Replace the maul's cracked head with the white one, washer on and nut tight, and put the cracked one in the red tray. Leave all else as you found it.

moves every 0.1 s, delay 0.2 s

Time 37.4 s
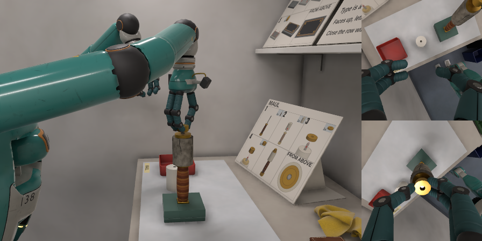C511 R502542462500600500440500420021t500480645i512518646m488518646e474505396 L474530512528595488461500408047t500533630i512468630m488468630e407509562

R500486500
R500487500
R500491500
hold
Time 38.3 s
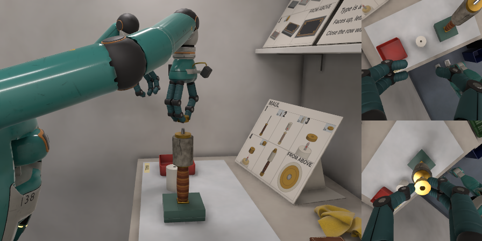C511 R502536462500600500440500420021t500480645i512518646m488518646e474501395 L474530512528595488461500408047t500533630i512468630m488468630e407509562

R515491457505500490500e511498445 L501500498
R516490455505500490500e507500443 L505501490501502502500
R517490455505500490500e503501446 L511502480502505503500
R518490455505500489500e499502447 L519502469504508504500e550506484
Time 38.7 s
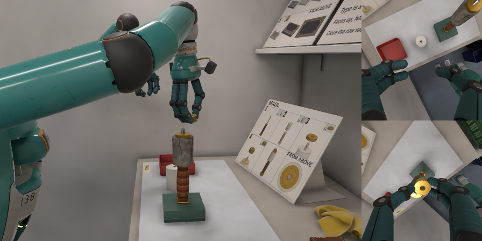C511 R508532446514599507441514420021t500480645i512518646m488518646e478500372 L474530511528595488461500408047t500533630i512468630m488468630e410511561

R517490456505500490500e496502450 L523501460504510505500e549494477
R513493465504500492500 L523502457504510505500e546485472
R508494476503500494500 L523502458504510505500e540483471
R504497487 L523503458504511505500e538481467
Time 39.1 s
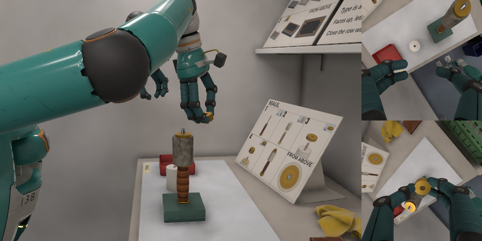C511 R515529429528595513444527422021t500481645i512518646m488518646e478501355 L481531499521597489451501413047t500533630i512468630m488468630e427511554

R502499496 L524503458504511505500e535480464
L524502458504510505500e530479463
L523504459504510505500e530484459
L521507462504511504500e528493460
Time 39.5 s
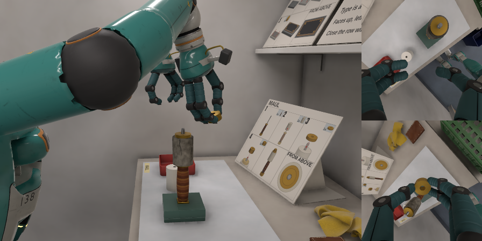C511 R518527422533593516446533422021t500481645i512518646m488518646e476502347 L491532481511599493438502422047t500533630i512468630m488468630e444503540

L518512467503510504500e523497464
L512518479503508504500e512498478
L505519491502506503500
L501512498501504501500
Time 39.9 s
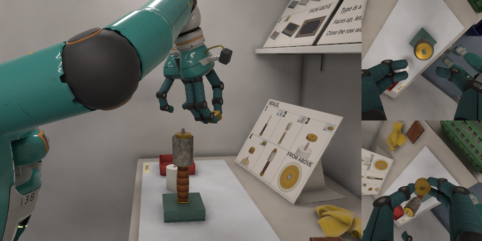C511 R518527422533593516446532422021t500481645i512518646m488518646e476502347 L501536463502600499426500433047t500533630i512468630m488468630e457498520

L500505500
hold
hold
L501506501
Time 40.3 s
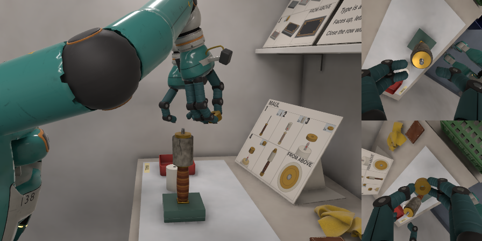C511 R518527422533593516446532422021t500481645i512518646m488518646e476502347 L501541462500600501422500437047t500533630i512468630m488468630e458499519

L502513501499500500500
L501515501
L500514500t500497500i500504500m500504500
L500514500t500496500i500505500m500505500
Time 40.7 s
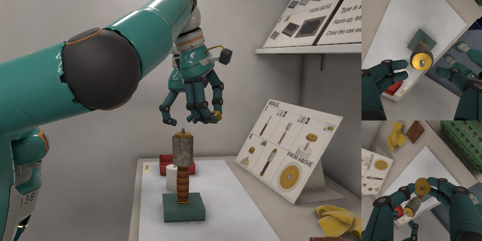C511 R518527422533593516446532422021t500481645i512518646m488518646e476502347 L502544462500600500422500437047t500533630i512468630m488468630e458501520

L500513500
L500508500t500494500i500505500m500505500
Li500505500m500505500
Lt500501500i500505500m500505500
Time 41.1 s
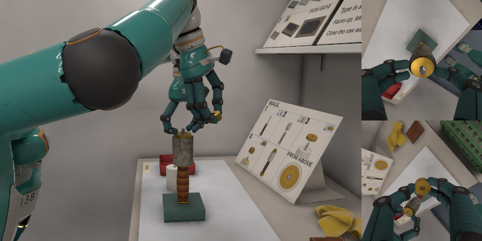C511 R518527422533593516446532422021t500481645i512518646m488518646e476502347 L502550462500600500422500437040t500530630i512472630m488472630e458504521

Li500502500m500499500
Lt500499498i500501499m500501499
L500501500t500496498m500501499
Li500501499m500502499
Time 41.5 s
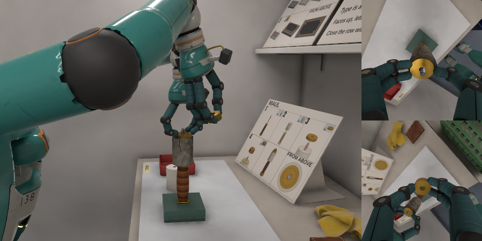C511 R518527422533593516446532422021t500481645i512518646m488518646e476502347 L502550462500600500422500437036t500529629i512476630m488475630e458504521

Lt500496499i500503499m500503499
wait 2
L500498500t500496499i500504499m500504499
L500494500t500495499
L500490500
L500487500t500494498i500505499m500505499
L500485500
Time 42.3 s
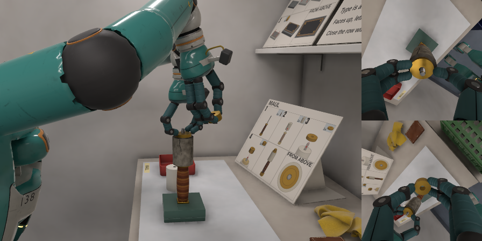C511 R518527422533593516446532422021t500481645i512518646m488518646e476502347 L502549462500600500422500437035t500528629i512476630m488475630e458504521

L500486500
L500491500
hold
hold
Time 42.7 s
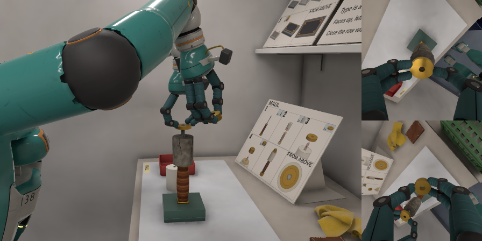C511 R518527422533593516446532422021t500481645i512518646m488518646e476502347 L502543462500600500422500437035t500528630i512476631m488476631e458501520

hold
L505495511496496496500
L511491524492492492500e483498527
R500499501500500499500 L516495536490491490500
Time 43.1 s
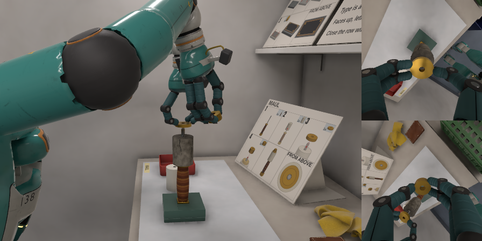C511 R518527422533593516446532422021t500481645i512518646m488518646e476502347 L503542464502600498424500435035t500528630i512476631m488476631e457501522

L519502542490490489500
R500501500 L518509541489490488500
L517514537490490489500
L515525532495493495500
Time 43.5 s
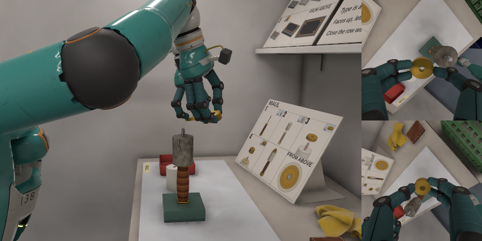C511 R518527422534593516446533422021t500481645i512518646m488518646e476502347 L510542478517597486433501426035t500528630i512476631m488476631e449503534

L513536527500495501500
L511545519503497505500e504514500
L508550512505498507500e509515495
L506552508506499507500e512518492
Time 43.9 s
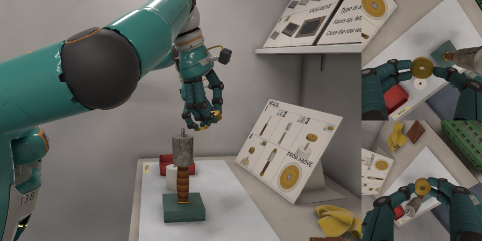C511 R518527422534593516446533422021t500481645i512518646m488518646e476502347 L517557492522596483441499420035t500528630i512476631m488476631e443511543

L504553507506499508500e513520490
L504552507506499508500e514520488
L504552506506499507500e514521486
L503548505505499506500e513521486
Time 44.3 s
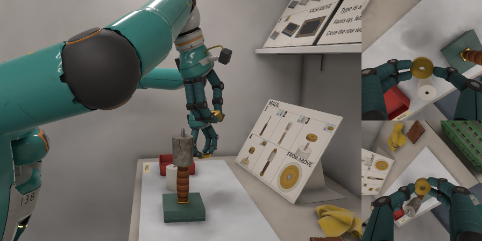C511 R518527422534593516446533422021t500481645i512518646m488518646e476502347 L519577495512599490442499419035t500528630i512476631m488476631e447517540

L502541503504499505500e511518487
L501535502504499505500
L501527500503499504500
L500519499
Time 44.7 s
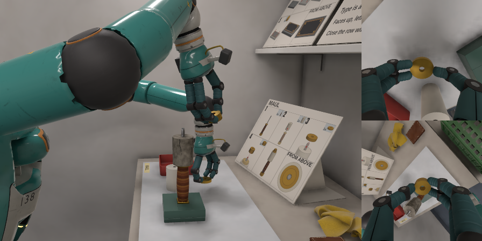C511 R518527422534593516446533422021t500481645i512518646m488518646e476502347 L520598497503600498443500418035t500528630i512476631m488476631e453526534

L500513500
L500506501
hold
hold
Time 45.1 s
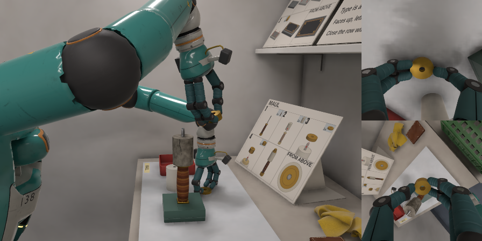C511 R518527422534593516446533422021t500481645i512518646m488518646e476502347 L520605497500600500444500417035t500528630i512476631m488476631e455531531

Lt500495499i500504499m500504499
R500500500 L500501500t500498500i500501500m500501500
Lt500501500i500499500m500499500
L500499500t500502500i500498500m500498500
L499489500t500504500i500496500m500496500
L499476499500500499500t500506500i500493500m500494500
L499463497498500496500t500508506i500485510m500486510
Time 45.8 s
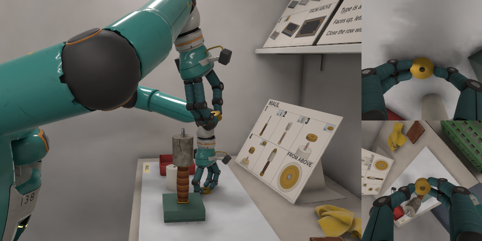C511 R518527422534593516446533422021t500481645i512518646m488518646e476502347 L520605497500600500444500417036t500529630i512476631m488475631e455531531

L497456496496501495500t500510511i500486512m500487512
L496451496495501494500t500508511e487475515
L497451495495501494500t500504507m500496505
L497450495495501493500m500499502
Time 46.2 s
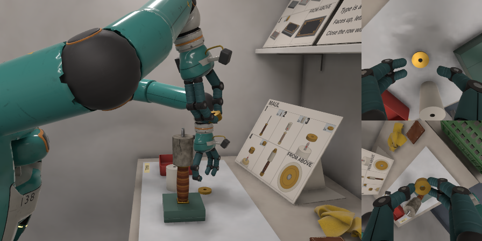C511 R518527422534593516446533422021t500481645i512518646m488518646e476502347 L519588496506600496443500418062t500539637i512460641m488461640e451522536

L496451495495501494500
L497449495495501493500
L496451495495502493500t500501500
L496451494495502494500t500501500e490480505
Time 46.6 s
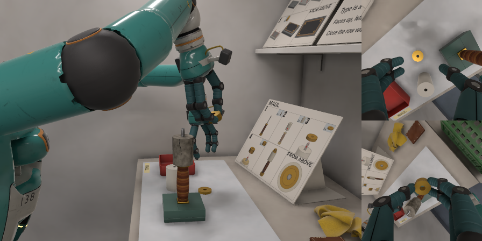C511 R518527422534593516446533422021t500481645i512518646m488518646e476502347 L518565493516598488442500419066t500542643i512459643m488458643e445513541

L495452490495502494500
L490459481495504494500
L484467472496506496500
L481480463498509498500
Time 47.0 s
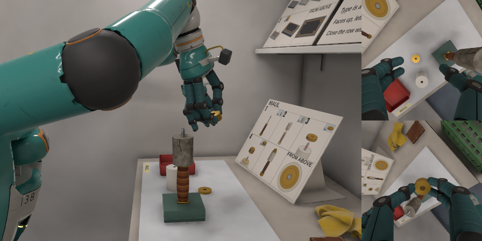C511 R518527422534593516446533422021t500481645i512518646m488518646e476502347 L516545489526595481439500421067t500543642i512459643m488458643e441506543

L479493457500511500500
L478502456501511501500
L480505460501510501500e511497488
L486512472500507501500
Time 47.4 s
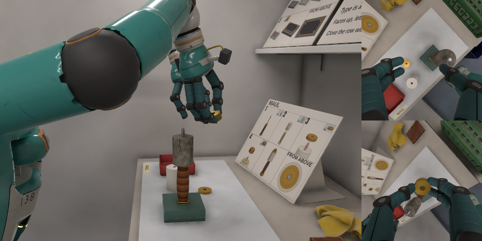C511 R518527422534593516446533422021t500481645i512518646m488518646e476502347 L507538473525594475429500430067t500543642i512459643m488458643e445504539

L493517486500504501500
L497513495
hold
hold
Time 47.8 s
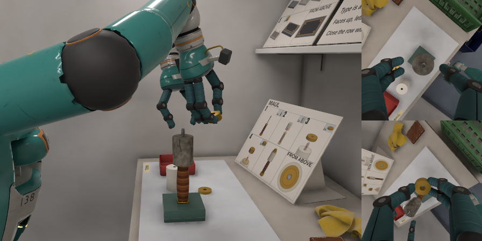C511 R518527422534593516446533422021t500481645i512518646m488518646e476502347 L502543462522594474423500437067t500543642i512459643m488458643e447505537

L500500500
L500502500
L502510499
L503519498
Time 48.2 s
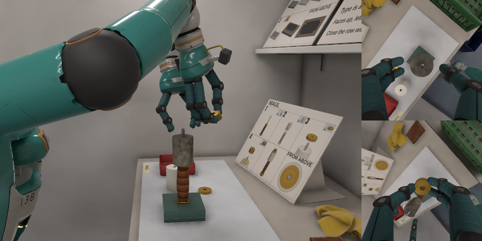C511 R518527422534593516446533422021t500481645i512518646m488518646e476502347 L502543462522594474423500437067t500543642i512459643m488458643e447505537

L502524499
L500525500500500499500t500497497i500504495m500504495
L500525500t500495493i500505493m500505493
L500521500i500505493
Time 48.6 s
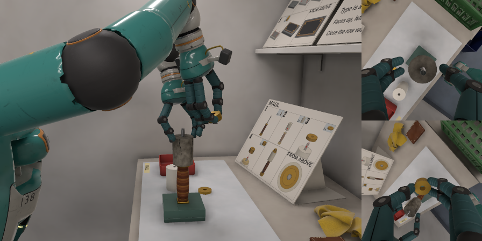C511 R518527422534593516446533422021t500481645i512518646m488518646e476502347 L502553462522594474423500437065t500542642i512460642m488460643e448510538

L500512500t500497494i500504493m500504493
Lt500498497i500504494m500504493
Lt500499499i500504495m500504494
Lt500504505i500505498m500505497
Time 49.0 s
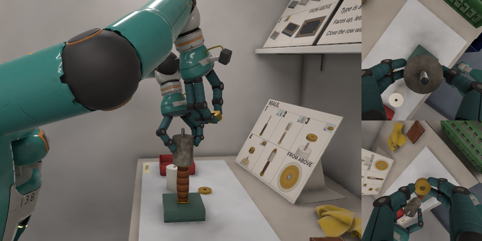C511 R518527422534593516446533422021t500481645i512518646m488518646e476502347 L502559462522594474423500437053t500537634i512467633m488466633e448512538

Li500504499m500505499
Li500505500m500505500
Li500505500m500501500
Lt500500501i500505500m500499500
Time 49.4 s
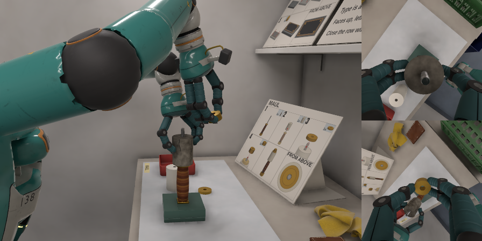C511 R518527422534593516446533422021t500481645i512518646m488518646e476502347 L502559462522594474423500437052t500541639i512471631m488471631e448512538

Li500505500
L500499500t500492495i500501499m500503499
L500495500t500488491i500503498m500505498
L500488500t500485491i500505497m500507498
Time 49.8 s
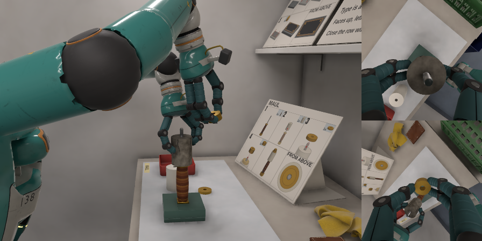C511 R518527422534593516446533422021t500481645i512518646m488518646e476502347 L502559462522594474423500437050t500540639i512475631m488471631e448512538

L500479500t500489494i500507497m500507498
L499471500t500490496e499485497
L499467500t500491497e499483496
L499466500e499484496
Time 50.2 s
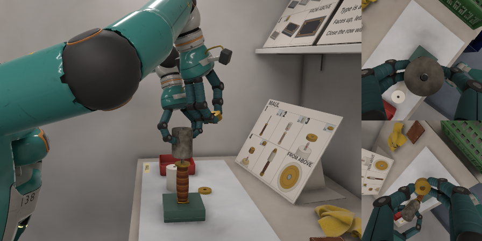C511 R518527422534593516446533422021t500481645i512518646m488518646e476502347 L502551462522594474423501436047t500537634i512474630m488471630e448508538

L500466500499500501500
L500467500
L499470499
L499478499
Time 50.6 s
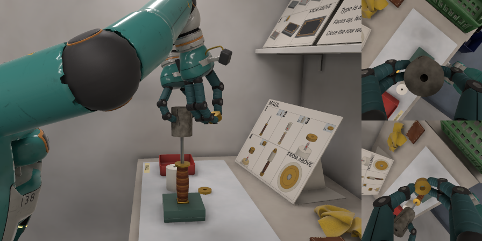C511 R518527422534593516446533422021t500481645i512518646m488518646e476502347 L502536462522594473423500436047t500537634i512474630m488472630e448502536

L500488500
hold
Rm500484494 Lt500491498i500508497m500508497
hold
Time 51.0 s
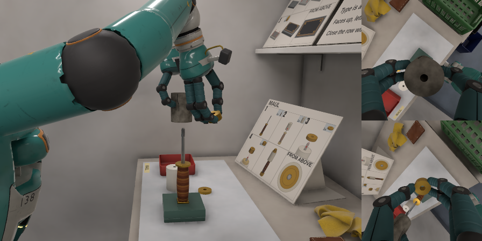C511 R518527422534593516446533422021t500481645i512518646m488518646e476502347 L502530462522594473423500436047t500537634i512474630m488472630e448500534

L499500505500499500500
L499499519500496500500
L498499535500494500500
L497500547500491500500
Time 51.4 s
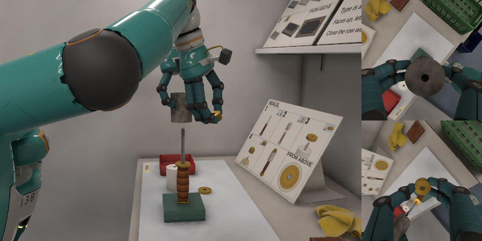C511 R518527422534593516446533422021t500480645i512518646m488518646e476502347 L502530464522594473424500436047t500538635i512475630m488472629e447500535

L497503552500490500500e469500527
L497511553500489500500
L497519550501489500500
L498526548501489500500
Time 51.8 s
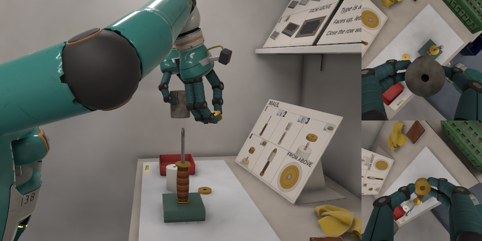C511 R518527422534593516446533422021t500480645i512518646m488518646e476502347 L501531484526594476433500426047t500538635i512475630m488473629e437501545

L498528546500490500500
L497529546500490500500
L497530547500489500500
L497529546500489500500
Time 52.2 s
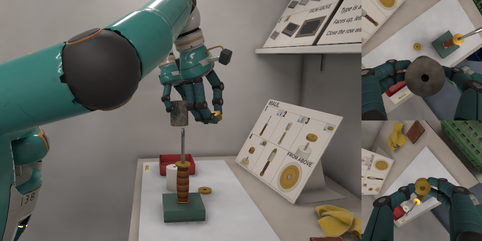C511 R518527422534593516446533422021t500480645i512518646m488518646e476502347 L500544508530594482447500415047t500538635i512475630m488473629e421505556

L497529546500489500500
L498529546501490500500
L498531546501490500500
L497532544500489500500
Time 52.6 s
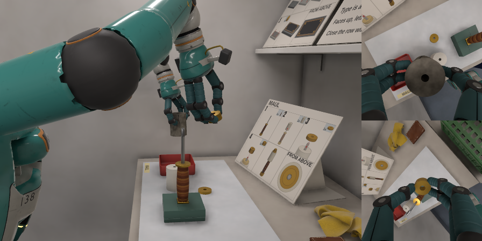C511 R518527422534593516446533422021t500480645i512518646m488518646e476502347 L499558528532594487462500408047t500538635i512475630m488473629e410507560

L497534539500489500500i500507496m500508496
L498535532500490500500
L499534526501491500500e497503501
L499530518501493499500
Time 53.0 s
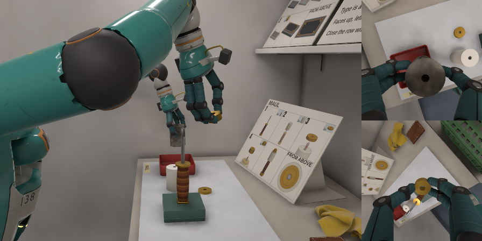C511 R518527422534593516446533422021t500480645i512518646m488518646e476502347 L498573545533594492477500403046t500538635i512476629m488473628e406509562

L499523512500495499500
L499512506
hold
hold
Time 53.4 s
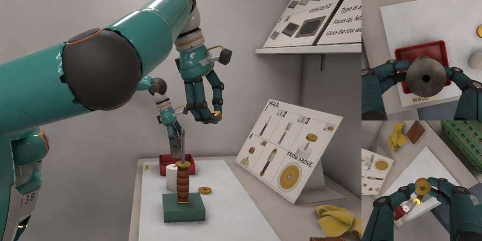C511 R518527422534593516446533422021t500480645i512518646m488518646e476502347 L498583551535594494484500401046t500538635i512476628m488473628e406511562

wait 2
L500510500
L500520501
L500524501500499500500
L500520502
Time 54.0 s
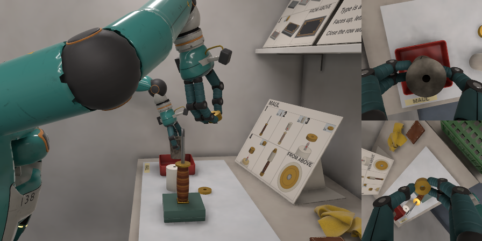C511 R518527422534593516446533422021t500480645i512518646m488518646e476502347 L498586551535594494484500401046t500538635i512476628m488473628e407512562

L499515501
L499510500
hold
hold
